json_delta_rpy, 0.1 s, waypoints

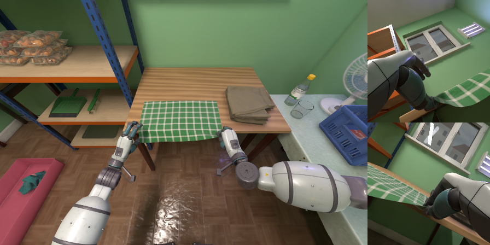R 599 -194 790, 69 10 -71, 71 3 70, 0, tips 20 52 153, 30 63 155, 5 61 154. L 608 240 806, 91 -29 -31, -29 11 -95, 66, tips 21 -13 153, 29 -99 155, 6 -100 155. Base. Head 0 52. Camera 211 0 1386, 62 0 -78, 0 -100 0

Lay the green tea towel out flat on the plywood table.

{"right": {"position": {"x": 0.4, "y": -0.4, "z": -0.3}, "rotation": {"roll": -0.1, "pitch": 0.0, "yaw": 0.0}, "thumb": {"thumb_x": 6.4, "thumb_y": 37.4, "thumb_z": -18.0}, "index": {"index_x": -2.5, "index_y": -26.7, "index_z": -12.3}, "middle": {"middle_x": 2.0, "middle_y": -10.3, "middle_z": -5.5}}, "left": {"position": {"x": -1.5, "y": -1.6, "z": -2.8}, "rotation": {"roll": 0.0, "pitch": -0.7, "yaw": 0.0}, "grip": 0.48, "thumb": {"thumb_x": 0.0, "thumb_y": -4.0, "thumb_z": 0.0}, "index": {"index_x": 0.0, "index_y": 5.0, "index_z": 0.0}, "middle": {"middle_x": 0.0, "middle_y": 5.0, "middle_z": 0.0}}, "base": {"forward": -0.3, "left": 0.5, "turn_left": 0.0}, "head": {"pan": -0.9, "tilt": -0.4}}
